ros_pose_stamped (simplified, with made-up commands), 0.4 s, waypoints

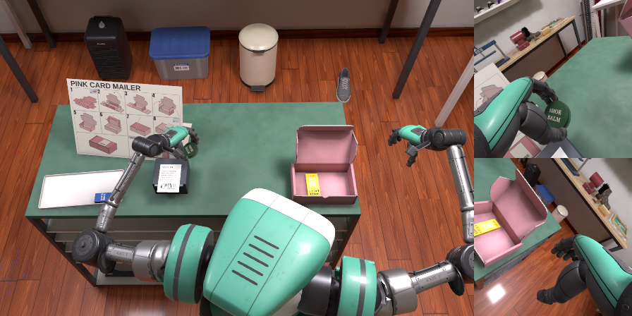R 562 -337 1082, -1 0 -100, 81 59 -1, 75, tips 15 1 124, 21 92 126, 4 92 126, -13 93 122, -28 94 108. L 498 348 1000, 16 -27 -95, -95 22 -22, 51, tips 15 -9 124, 23 -74 126, 6 -76 126, -10 -42 56, -22 -42 51. Base. Camera -303 -19 2237, 53 14 -83, 21 -98 -2
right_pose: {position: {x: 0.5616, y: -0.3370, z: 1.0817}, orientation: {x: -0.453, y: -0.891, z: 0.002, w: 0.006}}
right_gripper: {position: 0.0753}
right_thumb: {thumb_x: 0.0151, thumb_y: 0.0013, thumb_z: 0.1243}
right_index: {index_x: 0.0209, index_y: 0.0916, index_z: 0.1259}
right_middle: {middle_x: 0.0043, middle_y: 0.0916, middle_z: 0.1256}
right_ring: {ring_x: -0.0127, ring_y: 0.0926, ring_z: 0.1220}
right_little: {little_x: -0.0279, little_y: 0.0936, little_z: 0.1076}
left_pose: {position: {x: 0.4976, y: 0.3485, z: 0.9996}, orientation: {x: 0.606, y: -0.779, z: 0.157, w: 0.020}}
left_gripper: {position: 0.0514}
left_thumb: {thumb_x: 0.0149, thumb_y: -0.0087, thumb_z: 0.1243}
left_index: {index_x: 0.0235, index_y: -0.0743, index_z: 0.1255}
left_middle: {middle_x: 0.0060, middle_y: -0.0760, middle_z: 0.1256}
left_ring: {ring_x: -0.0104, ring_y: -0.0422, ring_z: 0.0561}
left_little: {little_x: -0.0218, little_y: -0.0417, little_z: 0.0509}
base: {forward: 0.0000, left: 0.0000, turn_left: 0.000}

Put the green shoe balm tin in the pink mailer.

right_pose: {position: {x: 0.5616, y: -0.3371, z: 1.0815}, orientation: {x: -0.453, y: -0.891, z: 0.002, w: 0.006}}
right_gripper: {position: 0.0752}
right_thumb: {thumb_x: 0.0152, thumb_y: 0.0014, thumb_z: 0.1244}
right_index: {index_x: 0.0208, index_y: 0.0918, index_z: 0.1259}
right_middle: {middle_x: 0.0044, middle_y: 0.0917, middle_z: 0.1257}
right_ring: {ring_x: -0.0127, ring_y: 0.0928, ring_z: 0.1220}
right_little: {little_x: -0.0278, little_y: 0.0936, little_z: 0.1077}
left_pose: {position: {x: 0.4808, y: 0.2009, z: 0.9862}, orientation: {x: 0.556, y: -0.826, z: 0.093, w: 0.012}}
left_gripper: {position: 0.0375}
left_thumb: {thumb_x: 0.0151, thumb_y: -0.0211, thumb_z: 0.1235}
left_index: {index_x: 0.0229, index_y: -0.0680, index_z: 0.1246}
left_middle: {middle_x: 0.0060, middle_y: -0.0696, middle_z: 0.1240}
left_ring: {ring_x: -0.0106, ring_y: -0.0424, ring_z: 0.0560}
left_little: {little_x: -0.0212, little_y: -0.0413, little_z: 0.0512}
